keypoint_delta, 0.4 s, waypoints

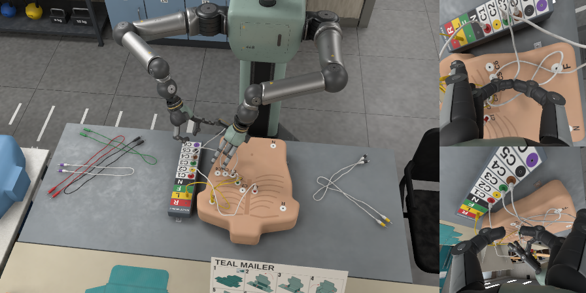R -138 1392 1068, 35 87 -35, 72 -2 69, 22, tips 0 -21 129, 23 102 130, 0 19 130, -23 101 130. L 5 1416 1019, -31 95 -5, 45 19 87, 0, tips 0 9 130, 23 -87 142, 0 -5 132, -23 -78 145. Base. Camera 1571, -2 81 59, 100 2 0

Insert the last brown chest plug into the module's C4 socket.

R501497499496501498503500504t500500500i500500500m500500500r500502498 L500448500499500496500500496t500496497i500497498m500509494r500499500 B500500500
